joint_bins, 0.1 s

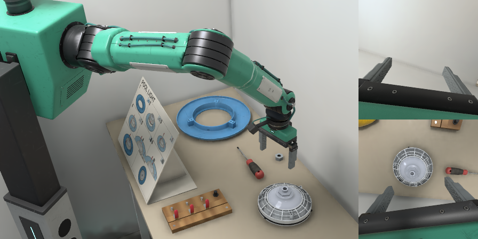R joints 43 110 -89 99 102 -45 10, 242 -720 223, 0 1 -100, 43 90 1, 110. L joints -13 6 -31 129 69 -23 28, 412 -59 407, 57 -78 27, 14 -23 -96, 110. Torso joints 897. Base. Camera -864 -1083 1202, 69 44 -58, 47 -88 -10

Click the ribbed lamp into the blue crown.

131 129 122 127 129 130 127 255 128 127 128 128 127 127 129 255 127 128 128 128
